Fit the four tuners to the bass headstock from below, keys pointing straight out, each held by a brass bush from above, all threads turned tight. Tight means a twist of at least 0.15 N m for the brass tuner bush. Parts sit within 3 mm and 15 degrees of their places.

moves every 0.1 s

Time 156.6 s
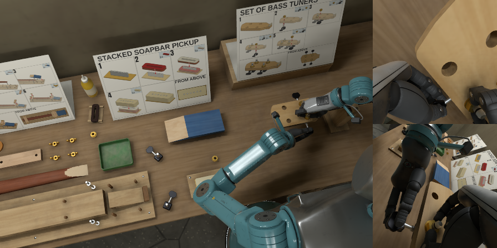C569 R611780368499600501401499513006t519532606i518561608m507544566e704720352 L612785355592509538508400505000t515460624i524446626m506445626e520777292

R501502498499538500500i503485491m500500497
R501502498500539500500
R501502498500544500500
R501502499500550500500t501514493m500501498
R500502499501553500500
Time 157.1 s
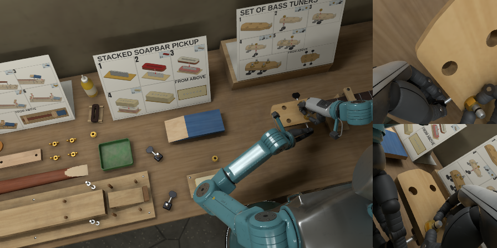C569 R612780367499600501440499580006t519532606i518561608m507544563e702723353 L613785355592510538508400505000t515460624i524446626m506445626e520777292

R500502499501554500500
R500502499501549500500
R500502499501542500500t501512495i503487493
R500501499501528500500t500505498i501494498
R500500499t500499500i499500500
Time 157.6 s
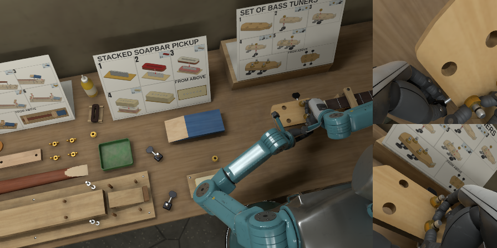C569 R612780367500600502505498600006t519532606i519561608m507545562e682731358 L612785355592509538508400505000t515460624i524446626m506445626e520777292

Ri499501500e495497501 Lt501487495i498510496m499506497
R500500500t500497500i499502499
Rt500497501i500503500
Rt499495500i499505500
Rm500500501
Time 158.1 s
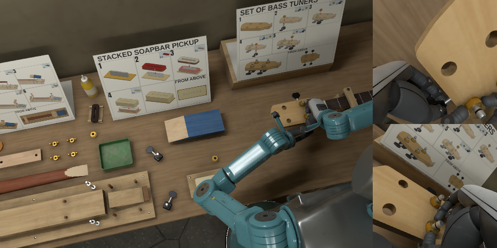C569 R612780367500600502506498600014t518527606i518566608m507545562e681731358 L612785355592509538508400505000t515461624i525446626m506446625e520777292

R500500500500499500500t499498500m500499505
R500500500500488500500m500499508
R500499501500474500500m500499509
R500499501500460500500
R499499501500451500500m500500504e546485487
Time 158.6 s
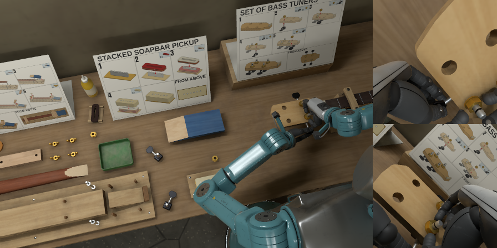C569 R612779367500600502463498593015t518526607i517567608m507543572e691728357 L613785355592510538508400505000t515461624i525446626m506446625e520777292

R498501502499448500500i500501500
R499500501499447501500
R500499500499451501500e523481491
R499499501500457501500
R498499501500461501500
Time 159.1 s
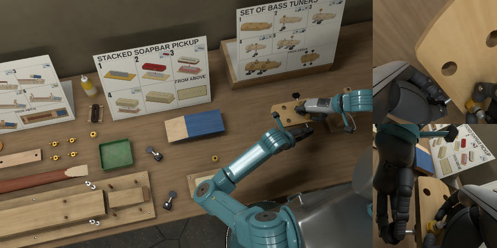C569 R611780367499600501405499532015t518526607i517568608m507543573e705720352 L612785355592509538508400505000t515461624i525446626m506446625e520777292

R499499501500462501500
R499499501500462501500m499500501
R499500501500460501500e485519506
R498500500499454500500
R499500499499449500500
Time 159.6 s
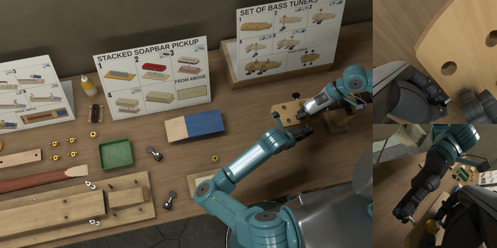C569 R611779368499600499410498457015t518526607i517568608m506543574e699724354 L613785355592510538508400505000t515461624i525446626m506446625e520777292

R498500498500447501500
R499500498500447501500
R499500498501447500500
R499501499501449499500t500505500i500495500e449492508
R500502499501455499500
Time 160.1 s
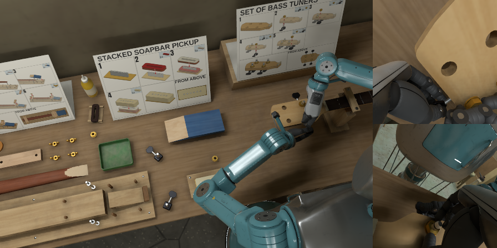C569 R610779367498600497481497402012t518528607i517566608m506543574e675727360 L612785355592510538508400505000t515461624i525446626m506446625e520777292

R501502500501466499500i501495500
Rt500503500i501494500
R500502501501501499500t499497500i501497500
R499501501501516499500t499502498i501495497m500500499e511498501
R500501501500529499500t500508495i502490493m501500497
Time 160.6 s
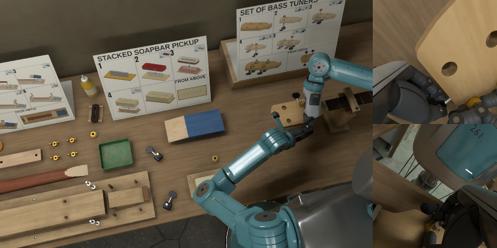C569 R610780366499600498487498401008t518529606i518562608m506543574e669726360 L612785355592509538508400505000t515461624i525446626m506446625e520777292

R501501502500541499500t501515493i502486491
R502501502500550499500m500500497e548500494
R502501502500554500500t501515494i503484492m500500497
R502501501500554500500m500500497
R502501501500554500500i503484491m500500497e546491485
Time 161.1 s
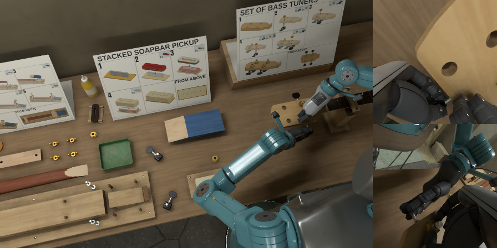C569 R610780367499600499414499449007t518531606i518562609m506543569e692725357 L612785355592509538508400505000t515461624i525446626m506446625e520777292

R502501501500552500500
R502501500500546500500t502514493m500500497
R502502499500541501500
R502502499500539501500
R502502498500538501500m500501497
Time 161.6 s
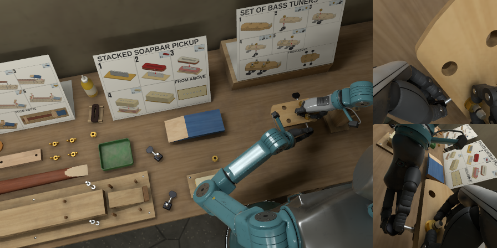C569 R611780368499600501403498525007t518531606i518562609m506543566e705719352 L613785355592509538508400505000t515461624i525446626m506446625e520777292

R501502498500539500500
R501502498500543500500
R500502499500549500500
R500502499500553500500
R500502499500554500500
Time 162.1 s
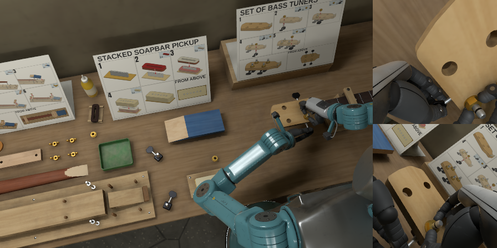C569 R612780367500600501455499589007t518531606i518562609m506544563e698725354 L612785355592510538508400505000t515461624i525446626m506446625e520777292

R500502498501550500500e454513514
R500501498501543500500t501512494i503485491
R500501500501529500500t500506498i501493497
R499500500500513500500t500499500i501500500
Ri500501500
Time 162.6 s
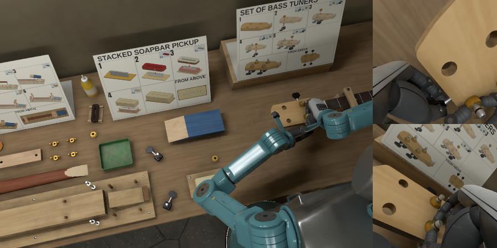C569 R612780367500600502506498600008t518531606i518563609m506544563e681730358 L612785355592509538508400505000t515461624i525446626m506446625e520777292

Rt500497500i500502499
Rt500497500i499503500
R500500500t500495501i499504500
Rt500497500i500504500m500500501
Rt500499500i500504500m500500502
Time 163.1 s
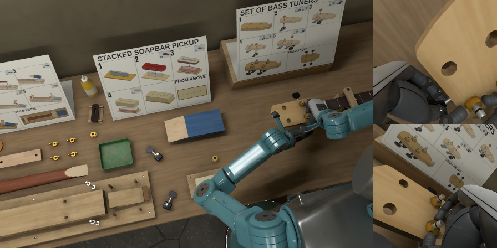C569 R612780367500600502506498600015t518526606i517567608m506544564e681731358 L612785355592509538508400505000t515461624i525446626m506446625e520777292

R500499500500490500500i500502500
R500499501500475500500m500499505
R500499501500461500500t499500500i500499499m500499506e540488492 Lt500486495i497510496
R499500501500451501500m500500506
R496501501500447500500m500500504
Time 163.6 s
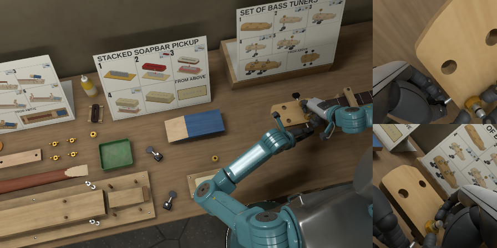C569 R612780367500600502448498585014t517526606i517568608m506544571e695727355 L613785355592509538508400505000t515461624i524446626m506446625e520777292

R498500501499446500500e536484486
R500499500499450501500m500500502e522478491
R499499501500457502500m500500502
R498499501500461501500
R499499501499463501500
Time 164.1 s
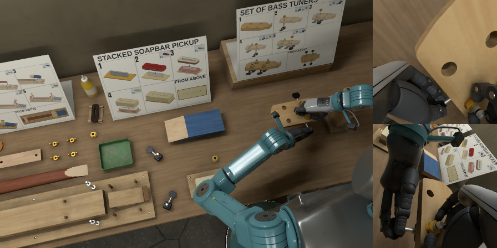C569 R611780367499600501402499520014t517526606i517568608m506543574e705718352 L612785355592509538508400505000t515461624i524446626m506446625e520777292

R499499501500463501500
R498499501500461501500e486518506
R498500499500455500500
R499501499500449500500
R499500499500446500500
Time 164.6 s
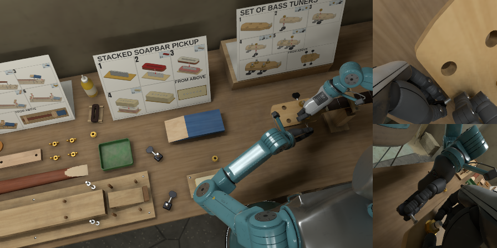C569 R611780367498600499418498443014t517526606i517568608m506544574e696725355 L613785355592510538508400505000t515461624i524446626m506446625e520777292

R499500498500446500500
R499500498500447500500
R499501499500448500500t500503500i500497500e448494508
R500501499501454499500t500505500i500495500
R500502499501463499500
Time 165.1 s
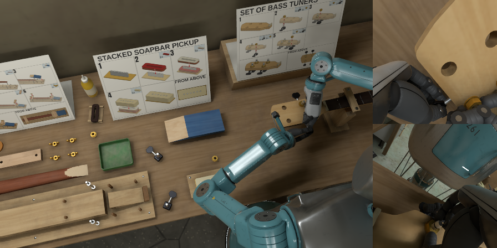C569 R610780366499600497494497400009t518530606i518564608m506543574e671726360 L612785355592509538508400505000t515461624i524446626m506446625e520777292

R501502500501480499500i500495500
R500502501501497499500t499496500i500495500
R500502501501513499500t499499499i501497498e510498501
R500502502501526499500t500506497i502491495m500500497
R501501503500540499500t501513494i503488492
